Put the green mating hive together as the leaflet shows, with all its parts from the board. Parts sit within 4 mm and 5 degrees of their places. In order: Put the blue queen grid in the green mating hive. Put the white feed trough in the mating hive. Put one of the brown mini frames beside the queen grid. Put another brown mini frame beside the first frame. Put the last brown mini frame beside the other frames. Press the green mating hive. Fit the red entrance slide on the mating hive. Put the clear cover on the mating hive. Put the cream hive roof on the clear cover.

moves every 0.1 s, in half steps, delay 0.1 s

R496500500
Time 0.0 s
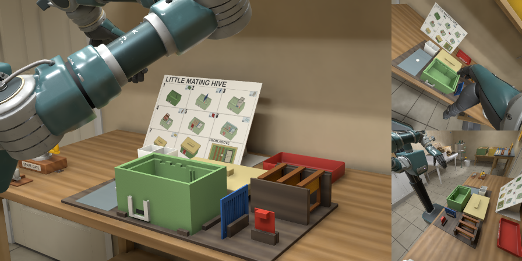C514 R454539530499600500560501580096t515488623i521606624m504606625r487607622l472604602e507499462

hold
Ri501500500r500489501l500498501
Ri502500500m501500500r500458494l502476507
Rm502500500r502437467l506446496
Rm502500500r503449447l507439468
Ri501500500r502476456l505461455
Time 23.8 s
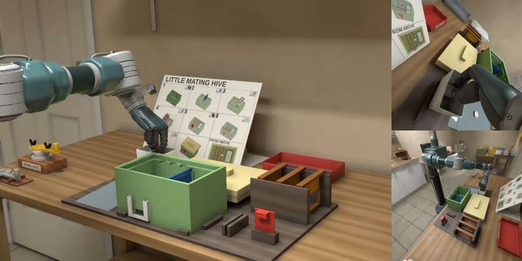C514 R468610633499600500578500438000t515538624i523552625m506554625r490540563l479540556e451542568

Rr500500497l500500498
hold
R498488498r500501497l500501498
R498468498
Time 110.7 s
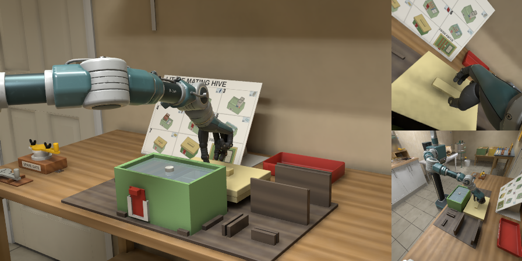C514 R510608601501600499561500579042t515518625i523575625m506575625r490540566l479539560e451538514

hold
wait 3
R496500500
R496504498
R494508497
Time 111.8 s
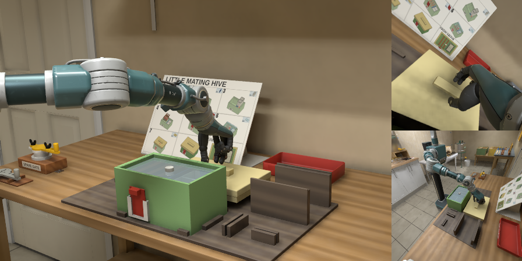C514 R510610601501600499562500579042t515518624i523575625m506575625r490540566l479539560e451539515

R496508500t500502500i500499500m500499500
R496508500t500503500
R496508500t501512498i500495500m500495499r500500498l500500499
Rt500503500i500497500m500497500r499500500l500499500
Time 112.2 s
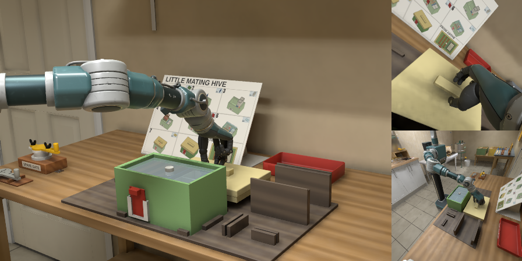C514 R510612601502600499562499578040t515519624i523574625m506575625r490540566l479539560e451540515

Rt500508499i500496500m500496500r500500499l500500499
Rt499497501i500500501m500500501r500500501l500500501
Rt500502500i500496500m500496500
Rt500502500i500495500m500495500
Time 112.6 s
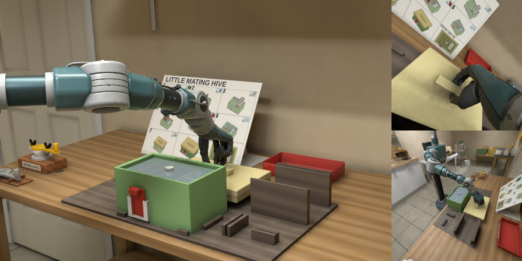C514 R510613601502600499562499578030t515526624i523571626m506571625r490540566l479539559e451540515

Rt500504500i500494500
Ri500495500m500495500
Rt500501500i500498500m500499500
Rt501513497i499494498m500494498r500500498l500500498
Rt502525491i498489496m500490495r500500497l501500497
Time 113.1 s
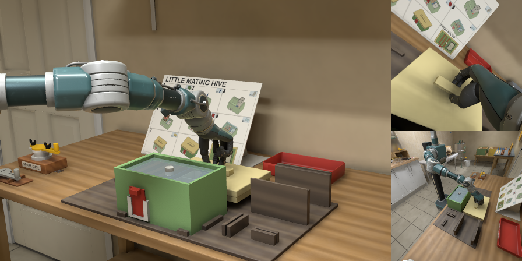C514 R510613601502600500562499578024t515527624i524565626m506566625r490540566l479539560e451540515

Rt503530488i498486495m499487494
Rr500500497l501501497
Rt503529489i498484495m499485494r500500497
Rl500500498
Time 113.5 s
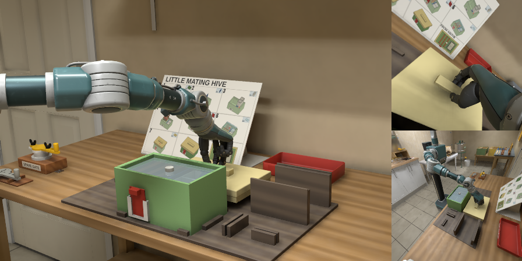C514 R510613601502600499562499578020t515530624i523565625m506565625r490540562l479540556e451540515

Rr500500497l500500498
hold
R496490500m500486494r500501497l500501498
R496472500
R494446499r500501498l500501498
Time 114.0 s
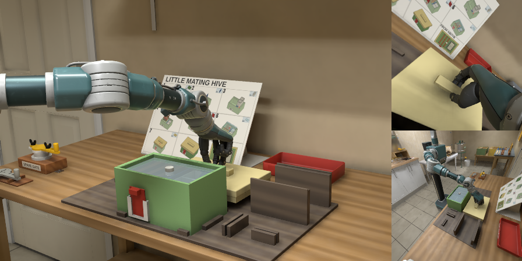C514 R510613601502600499562499578020t515530624i523565625m506565625r490540559l479540554e451540515

R494418497
R494398497e501456488
R494388497r499501499l500501499e497452486
R483394486e501452476
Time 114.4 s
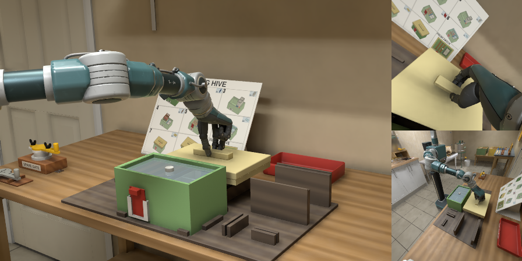C514 R510599601502600500562499578020t515530624i523565625m506565625r490541557l478541552e451534512

R464418458500498500500e504462438
R445446432r500502499e504470406
R433474415e500484389
R427492410e494500387
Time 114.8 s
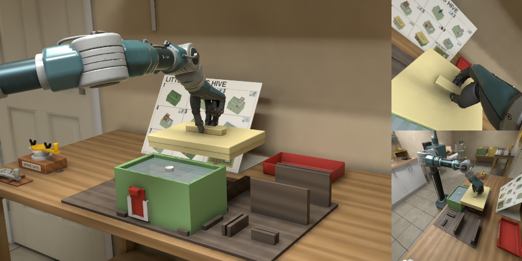C514 R504582594502600500561499579020t515530624i523565625m506565625r490542556l478542551e452525500

R425500410e488510388
R427500412500498502500e483516396
R432500420
R443504432
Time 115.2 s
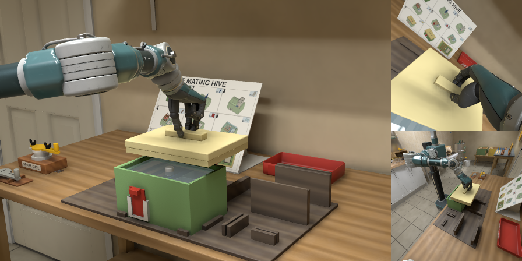C514 R490581576502600500561499579020t515530624i523565625m506565625r490543556l478542551e450525477

R455508447
R470510463
R482510482
R492508495
